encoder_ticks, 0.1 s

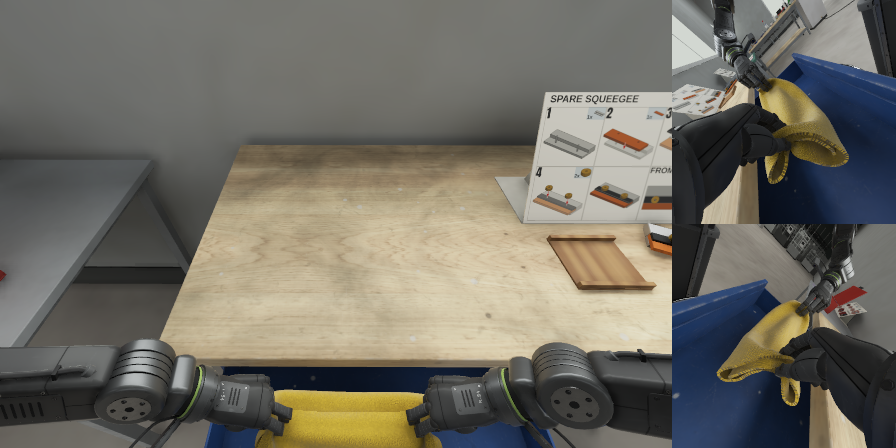R joints 80 80 -126 143 81 -25 -40, 231 -146 882, -1 15 -99, 1 99 15, 5, tips 13 43 104, 21 59 106, 6 61 105, -8 36 47, -18 35 43. L joints 69 71 -114 143 65 -27 -20, 233 108 882, -1 -15 -99, 0 99 -15, 1, tips 13 -46 102, 21 -59 105, 5 -61 105, -9 -36 47, -18 -35 43. Torso joints 749. Base. Head 0 46. Camera 132 0 1420, 70 0 -72, 0 -100 0
2959,2956,616,3672,2965,1766,1594,5,13,43,104,21,59,106,6,61,105,-8,36,47,-18,35,43,2834,2858,750,3680,2784,1736,1816,1,13,-46,102,21,-59,105,5,-61,105,-9,-36,47,-18,-35,43,749,0,0,2048,2047,2568

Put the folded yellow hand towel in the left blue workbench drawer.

2815,2929,634,3628,2823,1837,1633,0,17,72,87,17,39,100,5,44,99,-8,36,47,-18,35,43,2712,2830,745,3640,2592,1780,1896,0,17,-71,87,18,-41,100,5,-46,99,-9,-36,47,-18,-35,43,749,0,0,2048,2047,2568
